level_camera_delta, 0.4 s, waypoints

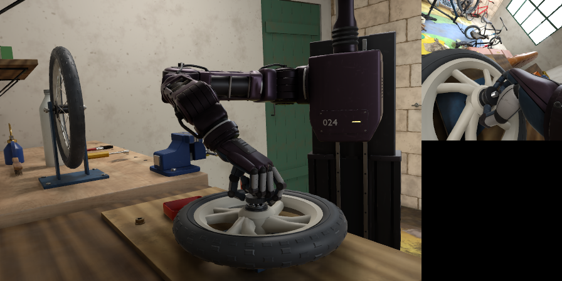R 67 186 570, 0 100 0, 87 0 -50, 25, tips 14 14 90, 13 65 92, 5 38 64, -8 34 54, -18 33 49. Base. Camera 278, -1 12 99, 100 6 0

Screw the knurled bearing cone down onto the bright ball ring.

R503500500500427499499t500499500i500500500m500499499r500500499l501500499 B500500500
